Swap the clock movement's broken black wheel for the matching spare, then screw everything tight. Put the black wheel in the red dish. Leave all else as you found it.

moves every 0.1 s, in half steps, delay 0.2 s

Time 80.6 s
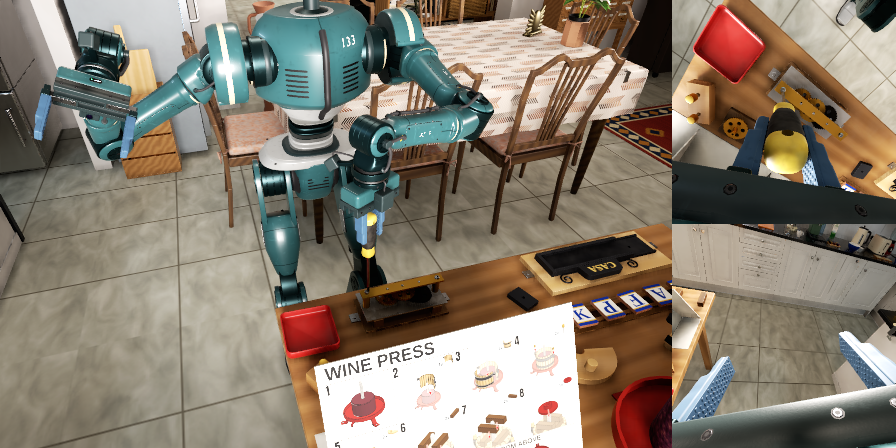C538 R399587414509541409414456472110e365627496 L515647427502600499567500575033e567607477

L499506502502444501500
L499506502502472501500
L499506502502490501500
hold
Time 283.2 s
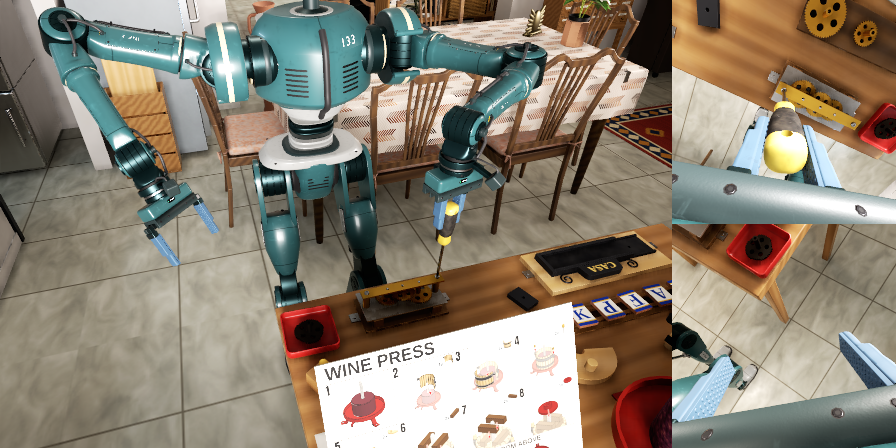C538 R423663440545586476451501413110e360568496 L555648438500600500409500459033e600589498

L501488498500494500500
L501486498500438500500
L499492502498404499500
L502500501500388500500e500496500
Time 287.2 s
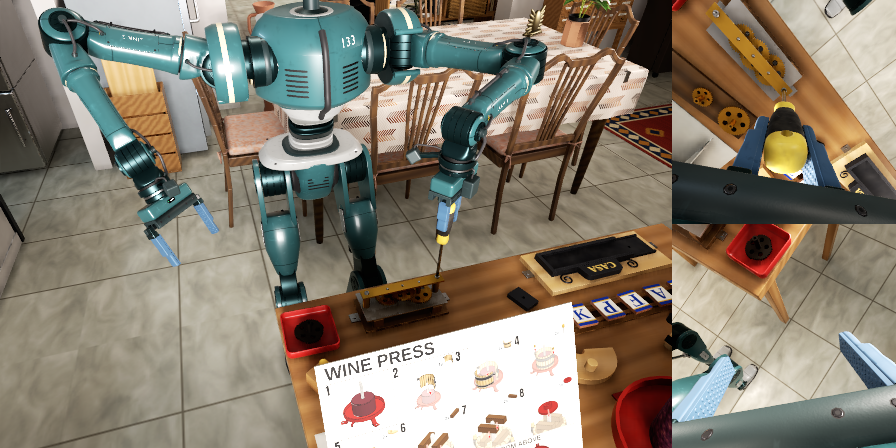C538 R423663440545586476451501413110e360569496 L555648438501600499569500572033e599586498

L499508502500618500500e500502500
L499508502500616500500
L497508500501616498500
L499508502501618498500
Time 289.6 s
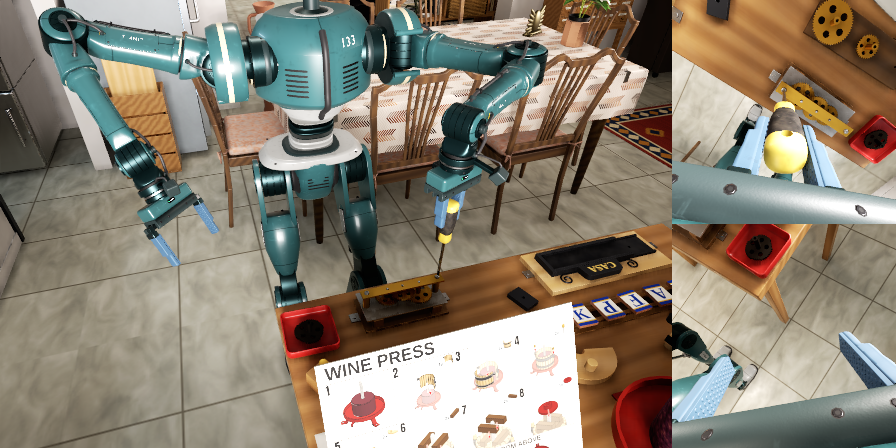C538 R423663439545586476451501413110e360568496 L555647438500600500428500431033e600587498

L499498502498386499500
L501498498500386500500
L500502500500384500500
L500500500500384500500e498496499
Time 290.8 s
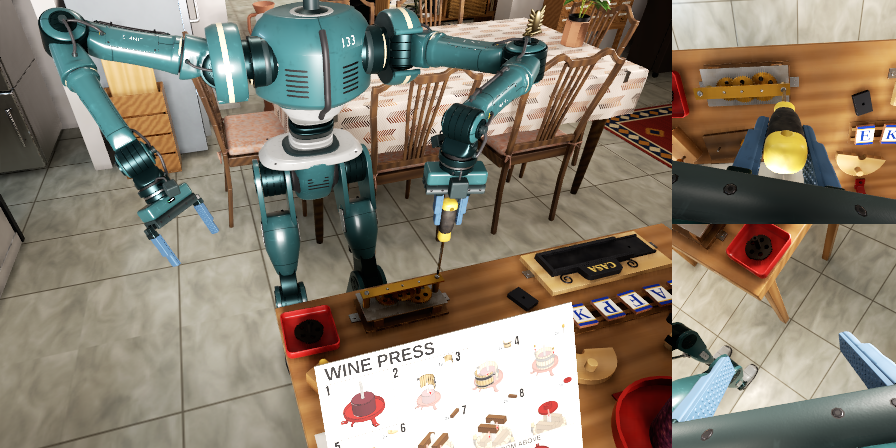C538 R423663440545586476451501413110e360569496 L555647437500600500599500512033e599585498

L502500501500384500500
L500500500500384500500e497492498
L500500500500384500500
L498500503498392499500
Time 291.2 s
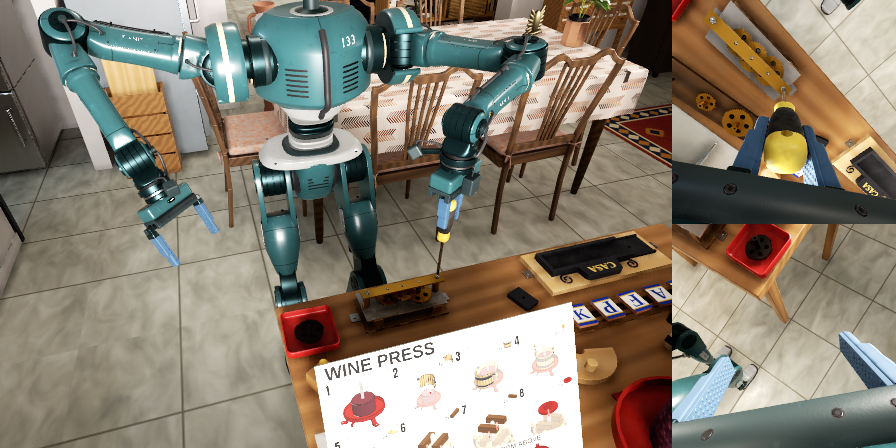C538 R423663439545586476451501413110e360568496 L556647437500600500558500581033e599584498

L502502501500418500500
L502506501500448500500
L500506500500476500500
L500506500500496500500
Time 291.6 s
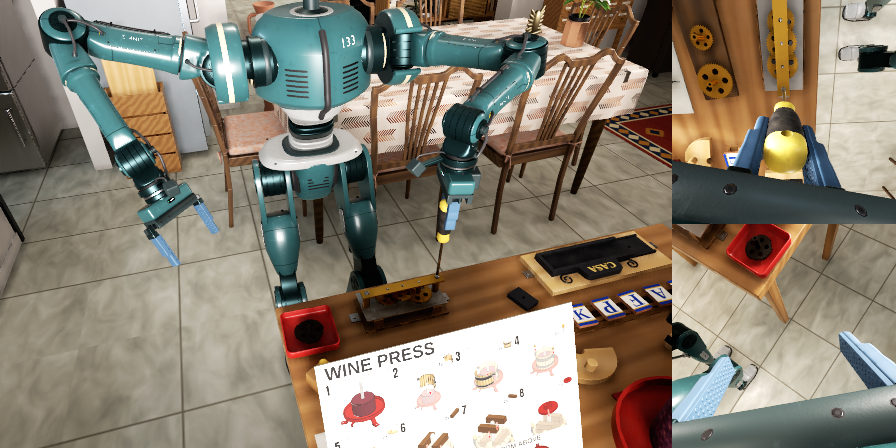C538 R423663440545586476451501413110e360569496 L556647438500600500495500600033e599584498

L500508500500514500500
L500510500500524500500e498496499
L500508500500518500500e498494499
Le498500499
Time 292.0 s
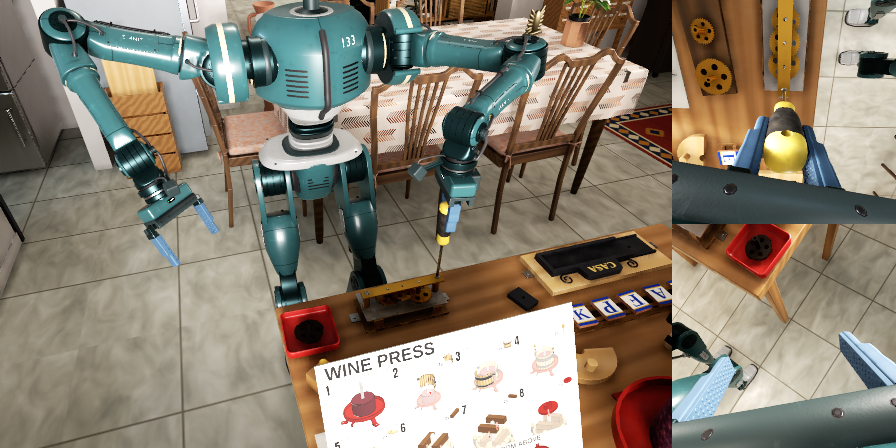C538 R423663440545586476451501413110e360569496 L555648438500600500494500600033e599584498

hold
hold
L500506500500516500500
L500504500500538500500
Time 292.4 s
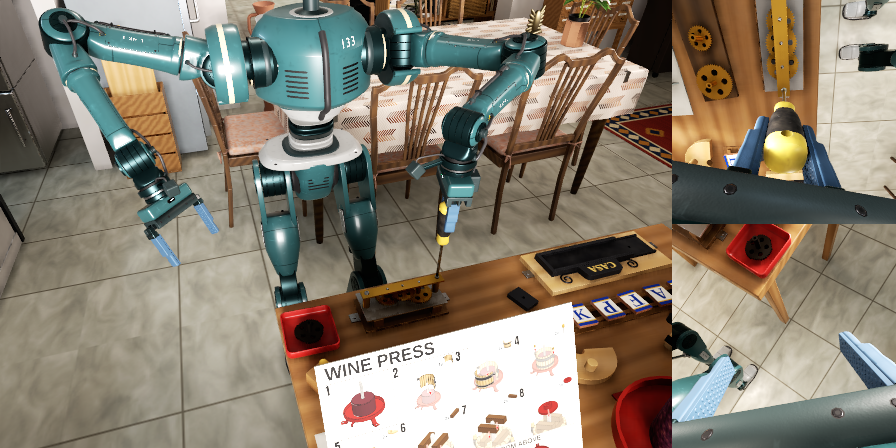C538 R423663440545586476451501413110e360569497 L555648438500600500500500600033e599583498

L500504500500570500500
L499504502500598500500
L500504497502614501500e498506496
L501504498502616501500
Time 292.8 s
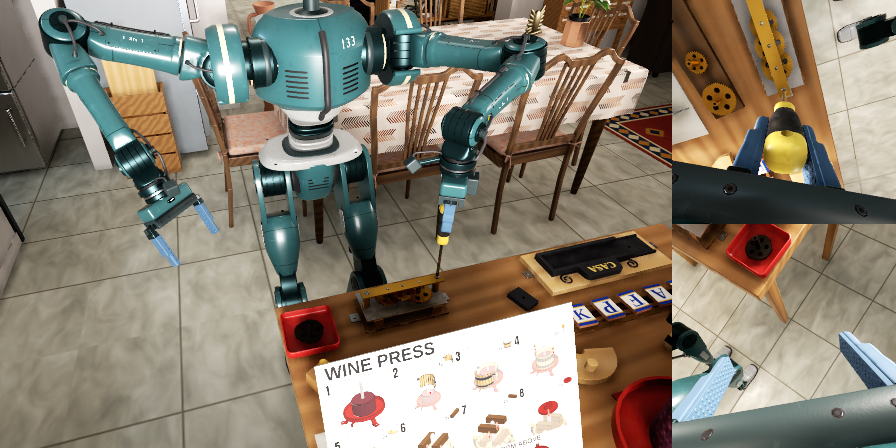C538 R423663440545586476451501413110e360569497 L555648438501600500544500590033e599585498

L501504498502616501500e500500500
L499504502500616500500
L499504502500616500500
L499504502500616500500
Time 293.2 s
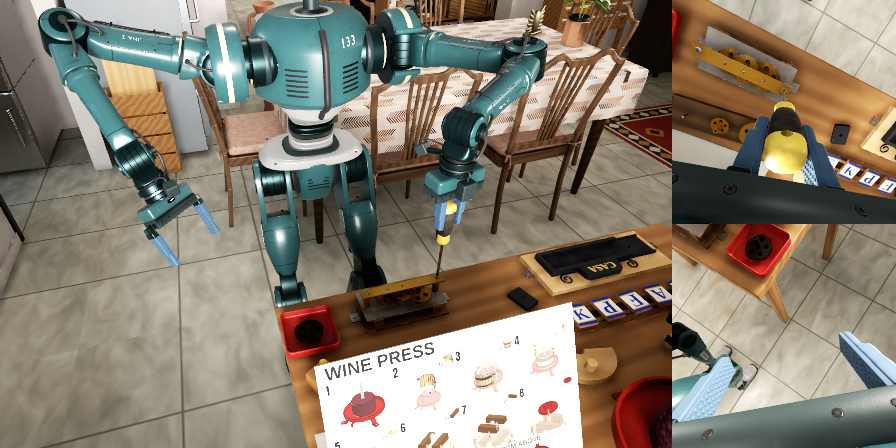C538 R423663440545586476451501413110e360569496 L555648437500600500592500538033e599585497

L500504503500616500500e502502501
L502504501500614500500
L499504502501616498500
L500504500501616498500e500502500
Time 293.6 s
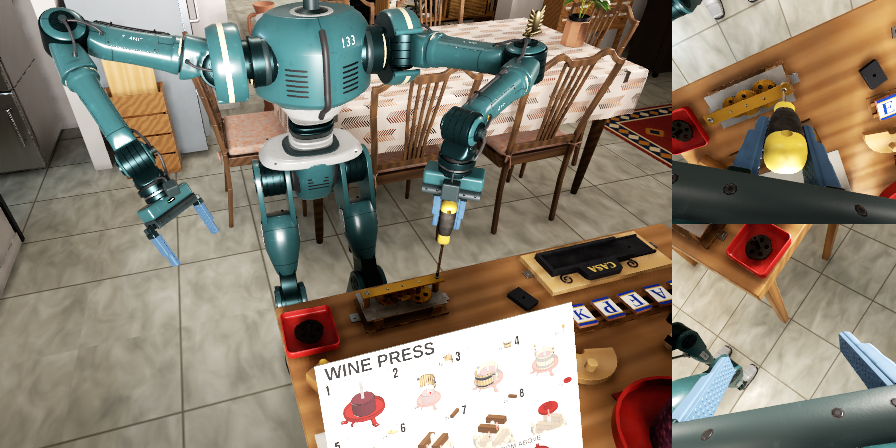C538 R423663440545586476451501413110e360569496 L555648437500600499590499457033e599586498

L500504500501616498500
L502504501500614500500
L502506501500616500500e500502500
L503506500500614500500
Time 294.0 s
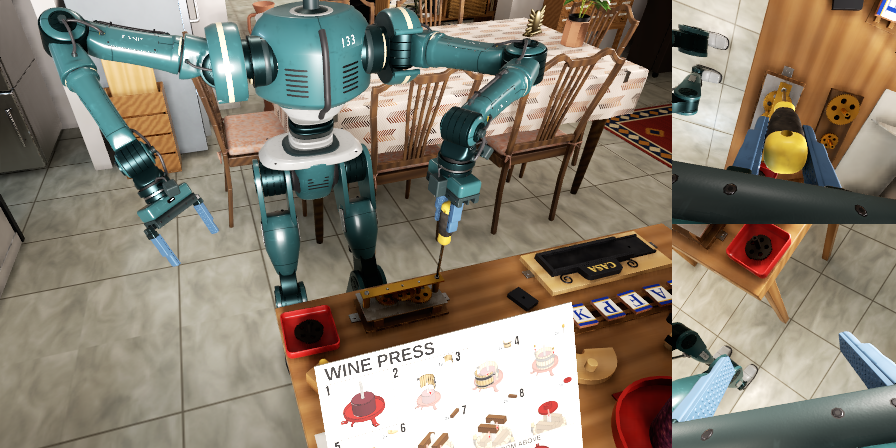C538 R423663440545586476451501413110e360568496 L555648437500600499529499404033e599586498

L503506500500614500500
L500506503498616499500
L502506501498614499500e500498500
L503506500500616500500
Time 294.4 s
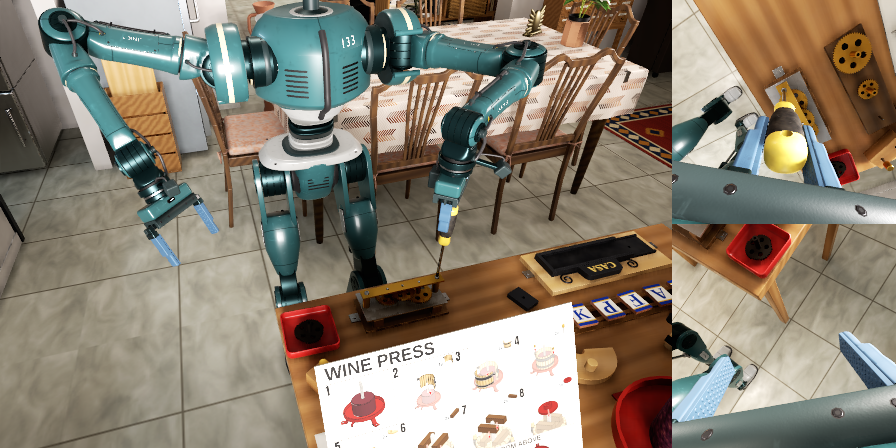C538 R423663440545586476451501413110e360569496 L555649438499600500449500414033e599587498

L503506500500614500500
L501504498500606500500
L501496498500554500500
L501486498500492500500
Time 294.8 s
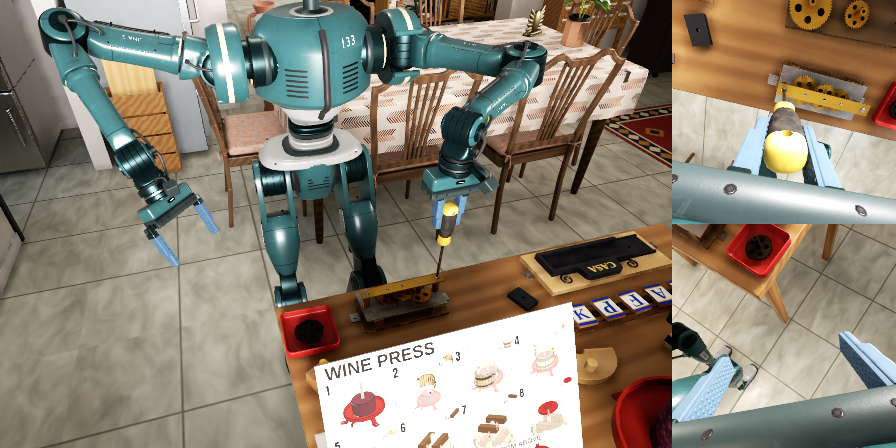C538 R423663440545586476451501413110e360569496 L555649438500600500402500479033e599588498

L500484500498436499500e502484504
L499492502498404499500e502484504
L497498500498390499500
L501500498500386500500
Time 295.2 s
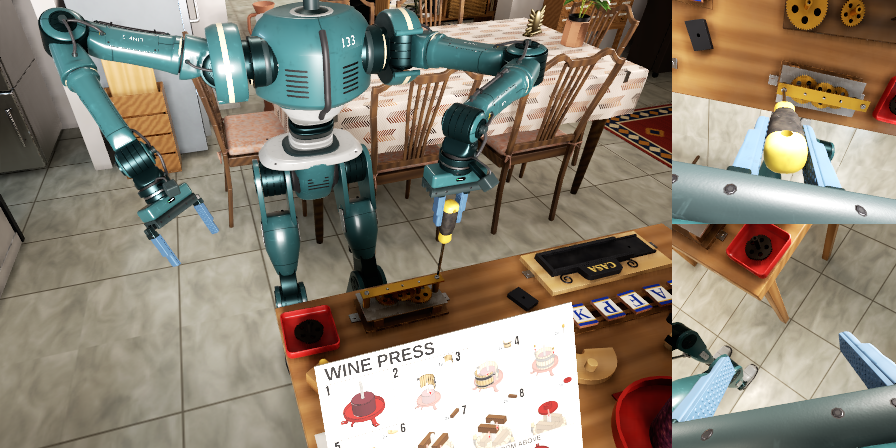C538 R423663440545586476451501413110e360569496 L555647438500600500406500465033e599587498

L500500500500386500500
L500500500500384500500e498494499
L500500500500386500500
L501500498500386500500
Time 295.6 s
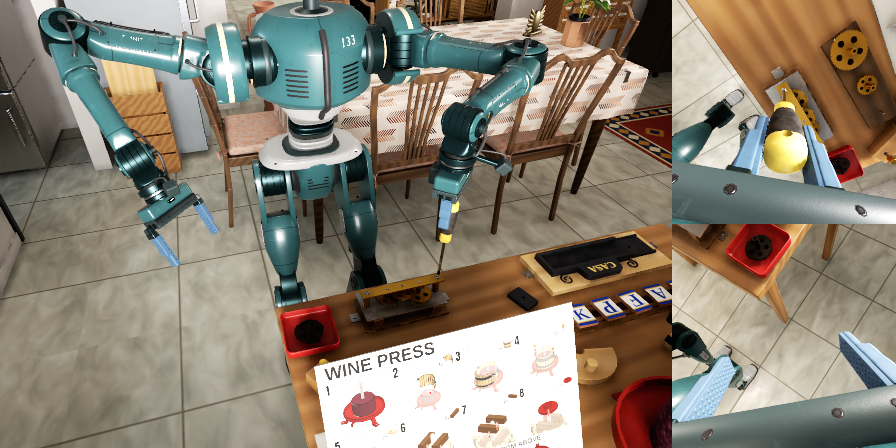C538 R423663439545586476451501413110e360568496 L555647438500600499462499407033e599587498

L501500498500384500500e498494499
L501500498500384500500
L501498498500386500500
L500500497501386498500
